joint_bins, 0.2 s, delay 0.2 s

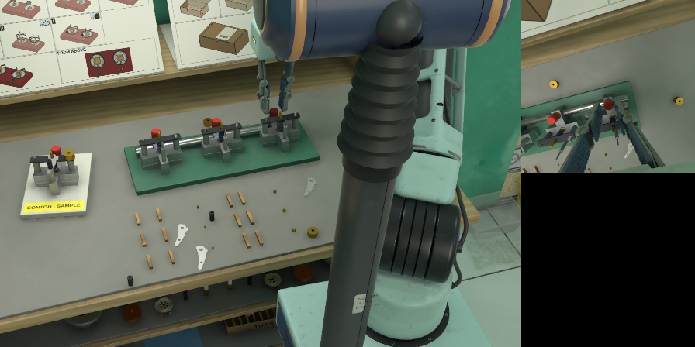R joints 29 53 55 80 -44 70 27, 606 33 95, -1 1 -100, 7 -100 -1, 27. Torso joints 300. Camera -565 379 979, 72 -20 -66, -24 -97 2

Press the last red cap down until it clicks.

128 128 128 128 128 128 128 24 128
